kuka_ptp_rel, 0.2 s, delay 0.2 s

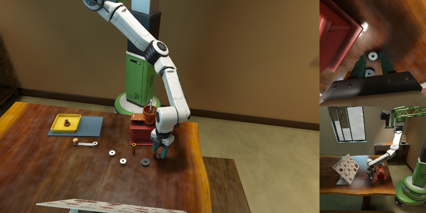R joints -102 59 94 51 -67 -68 52, 531 513 35, 0 0 -100, 11 99 0, 42. Torso joints 546. Base. Camera 1128 752 800, -72 -33 -61, -49 87 11

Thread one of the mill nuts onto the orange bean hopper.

PTP_REL {A1 0.60, A2 -0.37, A3 -0.34, A4 -1.30, A5 -0.03, A6 0.49, A7 0.70}
GRIP(21.9)
